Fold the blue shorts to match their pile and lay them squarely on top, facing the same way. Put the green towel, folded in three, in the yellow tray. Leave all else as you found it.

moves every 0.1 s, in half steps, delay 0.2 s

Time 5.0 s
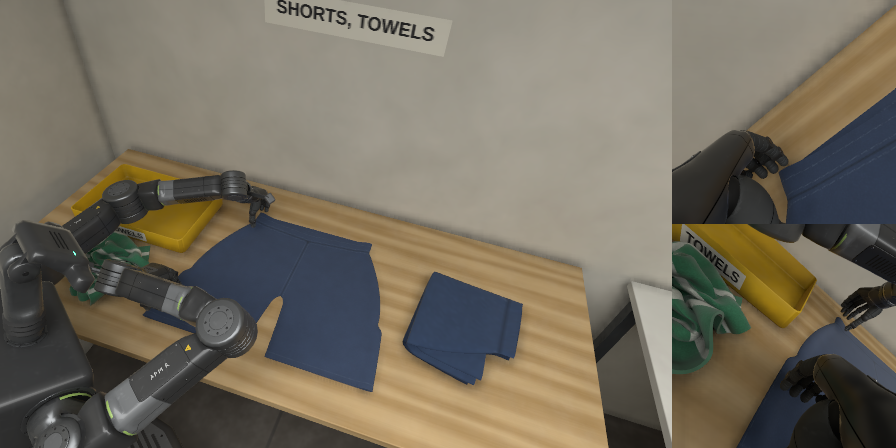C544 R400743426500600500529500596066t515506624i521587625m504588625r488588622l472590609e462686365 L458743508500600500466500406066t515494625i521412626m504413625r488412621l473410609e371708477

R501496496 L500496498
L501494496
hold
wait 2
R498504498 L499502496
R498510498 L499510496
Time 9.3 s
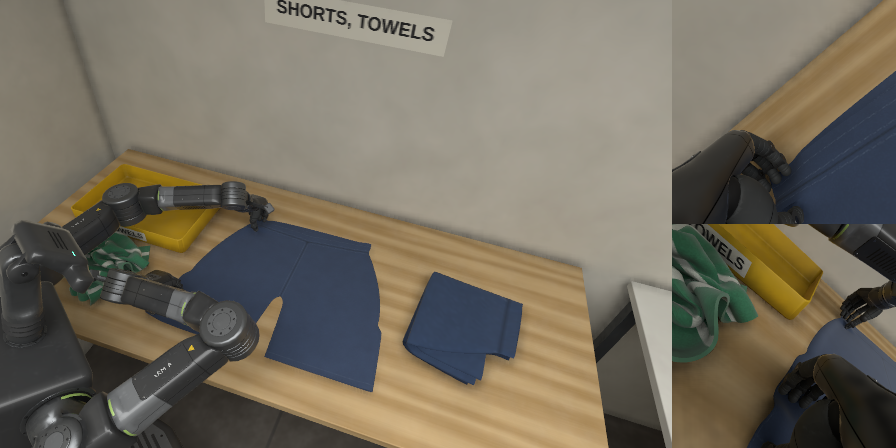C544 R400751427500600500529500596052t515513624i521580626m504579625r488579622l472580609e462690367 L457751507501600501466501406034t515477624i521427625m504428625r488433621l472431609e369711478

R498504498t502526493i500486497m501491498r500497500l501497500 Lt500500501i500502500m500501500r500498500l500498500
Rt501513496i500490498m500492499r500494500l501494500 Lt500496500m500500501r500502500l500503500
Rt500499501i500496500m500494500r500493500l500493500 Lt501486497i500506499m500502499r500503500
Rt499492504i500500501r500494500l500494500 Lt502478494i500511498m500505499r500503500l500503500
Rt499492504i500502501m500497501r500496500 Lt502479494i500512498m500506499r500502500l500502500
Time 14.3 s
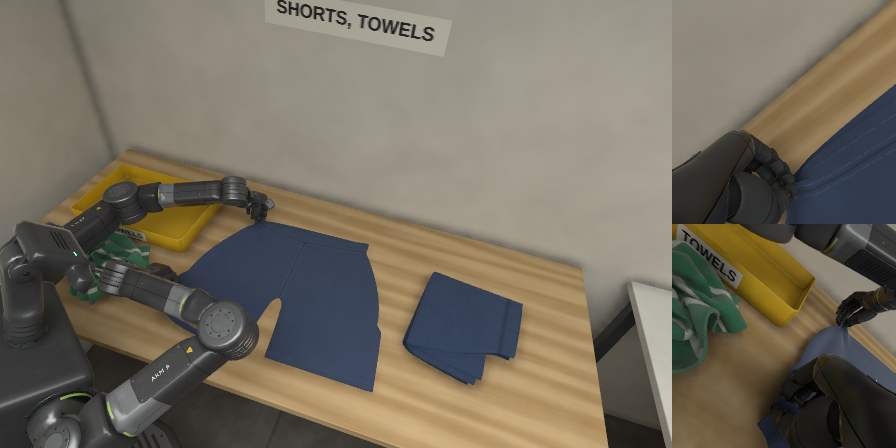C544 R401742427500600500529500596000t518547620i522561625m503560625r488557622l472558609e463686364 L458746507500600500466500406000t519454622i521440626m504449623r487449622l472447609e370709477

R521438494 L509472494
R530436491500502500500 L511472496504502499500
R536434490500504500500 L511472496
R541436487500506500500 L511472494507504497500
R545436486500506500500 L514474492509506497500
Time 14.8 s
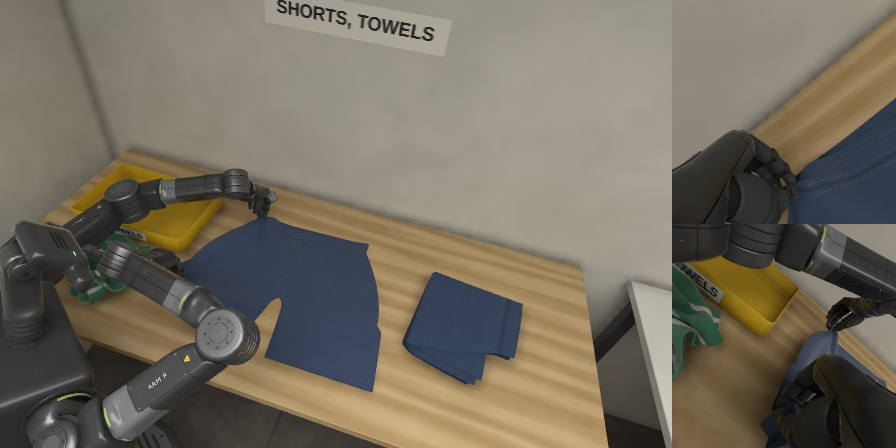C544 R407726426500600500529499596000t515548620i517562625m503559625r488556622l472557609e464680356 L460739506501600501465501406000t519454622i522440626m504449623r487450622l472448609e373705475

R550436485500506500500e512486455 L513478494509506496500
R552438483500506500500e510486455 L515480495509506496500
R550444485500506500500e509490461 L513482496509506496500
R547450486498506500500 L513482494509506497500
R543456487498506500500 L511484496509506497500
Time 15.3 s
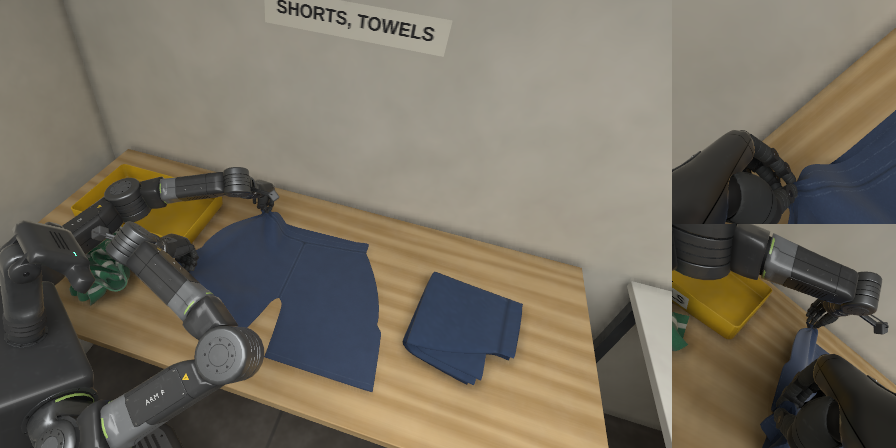C544 R421709422500600501535499594000t515548620i517562625m503559625r487556622l472557609e468675343 L465733505504600508461509408000t519454622i522440626m504449623r487450622l472448609e375703474

R535462488500506500500m501490495 L509488496507504497500
R524474492 L505494497505504497500
L503496496502502498500
L498498500
R498498498
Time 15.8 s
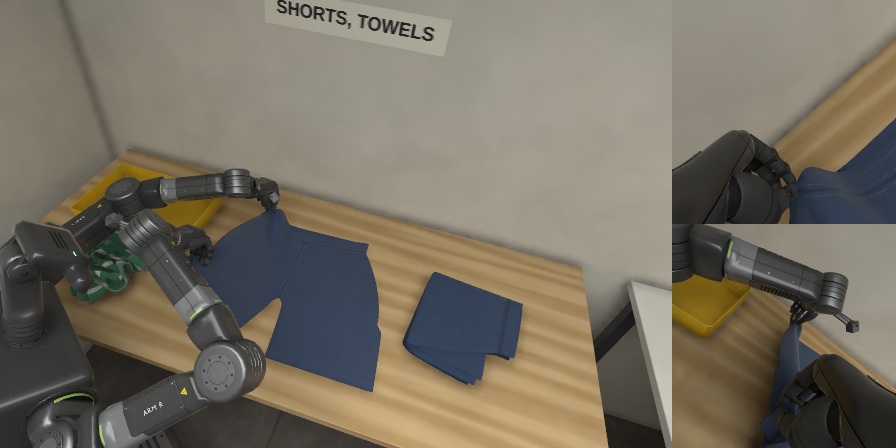C544 R430700420500600500538500592000t515548620i517562625m503559625r487556623l472557609e469674338 L467730505507599514457515411000t519454622i522440626m504449623r487450622l472448609e375702474

hold
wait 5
B502496501
B505488503
B509479506
B513470509
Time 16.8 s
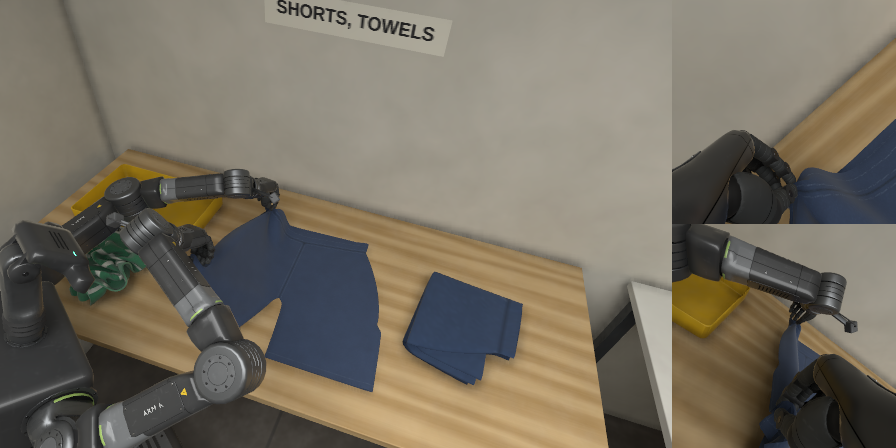C544 R430700420500600500538500592000t515548620i517562625m503559625r487556623l472557609e471674338 L468730505507599514458515411000t519454622i522440626m504449623r487450622l472448609e377702473

B517462511
B521455513
B524449515
B527443517
B528439518
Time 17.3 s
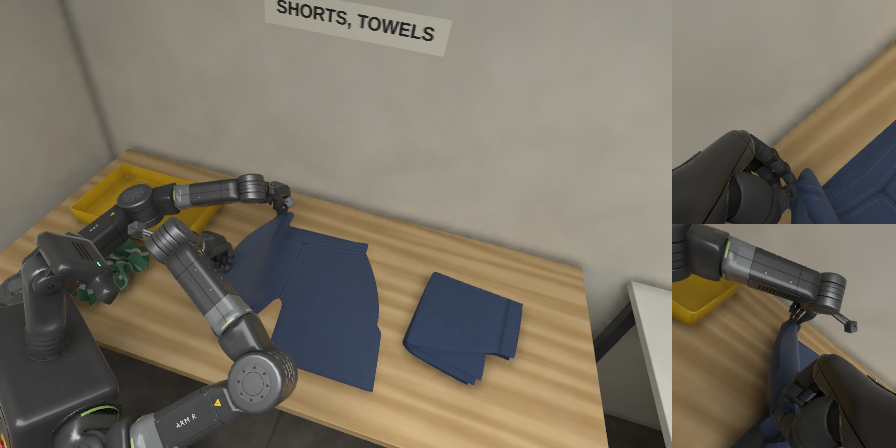C544 R444700414500600500535500594000t515548620i517562625m503559625r487556623l472557609e486674334 L479730501506599514460515409000t519454622i522440626m504449623r487450622l472448609e388702466

B529438518
B530435519
B530436519
R498498498 B529437518
B528440517
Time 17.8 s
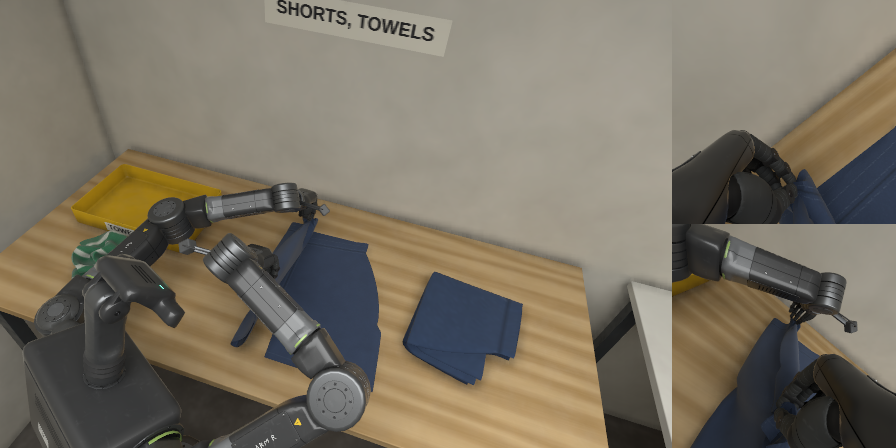C544 R471700406500600500529500596000t515548620i517562625m503559625r487556623l472557609e518674328 L500730494505599514466515407000t519454622i522440626m504449623r487450622l472448609e412702454

B526444516
B524449515
B521454514
B517462511
L496498499 B513471509
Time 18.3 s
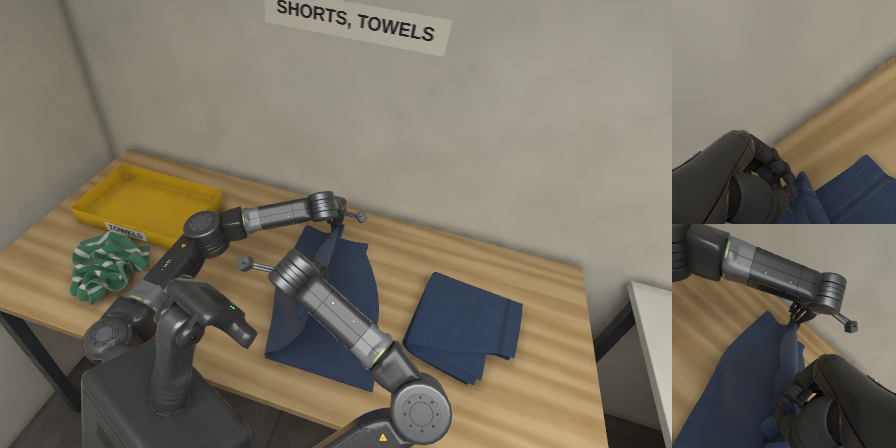C544 R500700398500600500523500597000t516548620i517562625m503559625r487556622l472557609e554674324 L523730488504599515473515405000t519454622i522440626m504449623r487450622l472448609e439702442

B509480506
B505488504
hold
hold
hold
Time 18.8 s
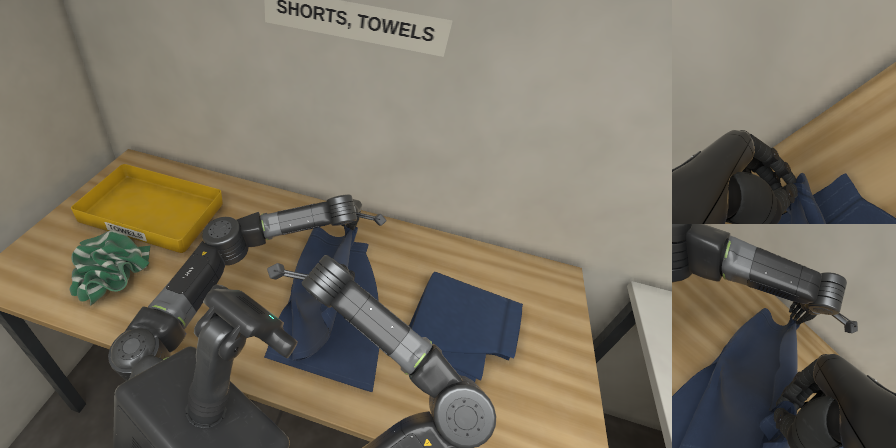C544 R510700396500600500520500598000t516548620i517562625m503559625r487556622l472557609e564674324 L531730487504599515475515404000t519454622i522440626m504449623r487450622l472448609e446702439

hold
hold
hold
hold
hold
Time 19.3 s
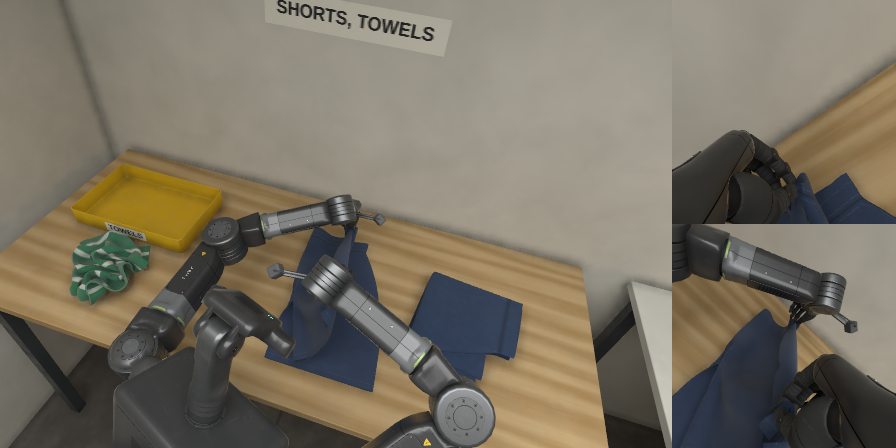C544 R510700396500600500520500598000t516548620i517562625m503559625r487556622l472557609e564674324 L531730487504599515475515404000t519454622i522440626m504449623r487450622l472448609e446702439

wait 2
R487496502 L492496501
R475492506 L486492501
R460490509500502500500 L479488502502502498500
R451488511500504500500 L477488504
R447486515 L473488505
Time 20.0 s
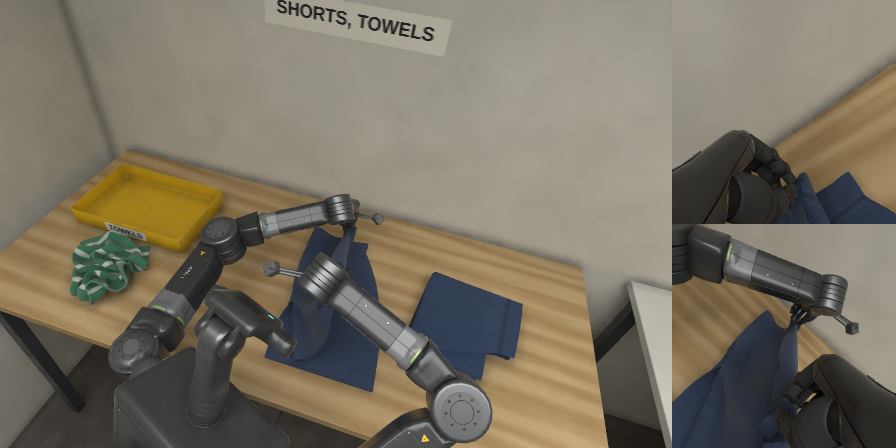C544 R507699397500600500520500598000t516548620i517562625m503559625r487556622l472557609e563673325 L529729487504599515475515404000t519454622i522440626m504449623r487450622l472448609e445702439

R445486514500502500500 L472486507502502500500
R441486514500504500500 L470484507
R438486515 L470484507502502500500
R440484516 L471486505502502498500
R443486514500504500500e451476526 L471486505502502498500
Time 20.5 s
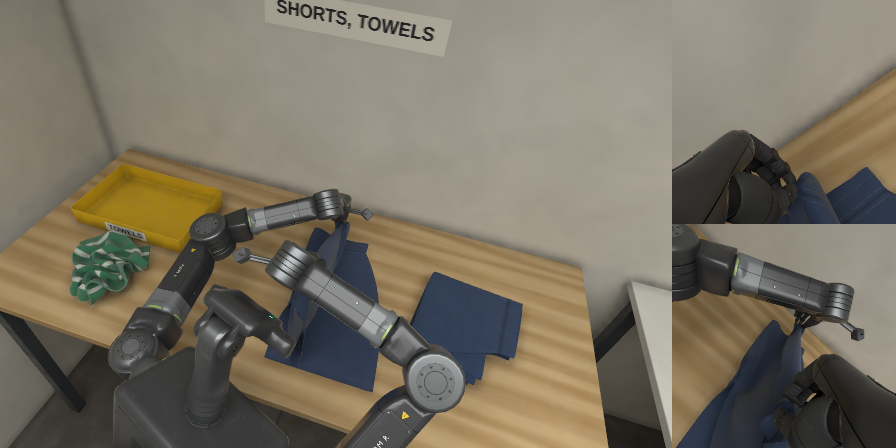C544 R493696402500600500523500597000t516548620i517562625m503559625r487556622l472557609e553668334 L522726490505598517473517405000t519453622i522440626m504449623r487450622l472448609e438702442

R447488513 L473486505
R453488512 L477486502502502500500
R462490509502502500500 L481490503
R470490507 L486492501
R481492503 L492492501502500500500
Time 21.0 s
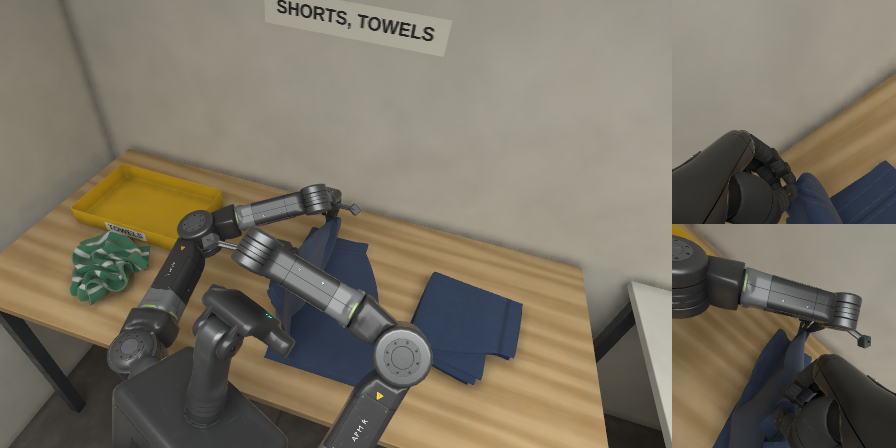C544 R478694406500600500526500597000t516548620i517562625m503559625r487556622l472557609e538662342 L515723492506598518472519406000t519453622i522440626m504449623r487450622l472448609e430702444

hold
hold
L501498496
hold
hold
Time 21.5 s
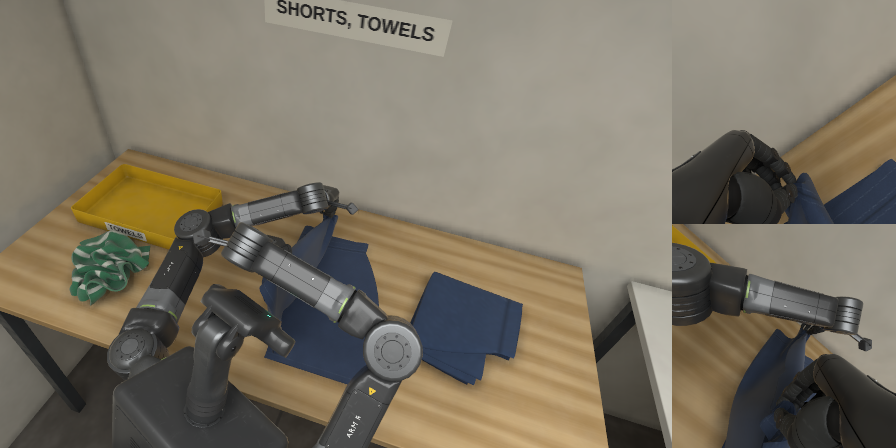C544 R476693407500600500526500597000t516548620i517562625m503559625r487556622l472557609e536661343 L514723492506598519472520406000t519453622i522440626m504449623r487450622l472448609e429702444

hold
hold
hold
hold
hold
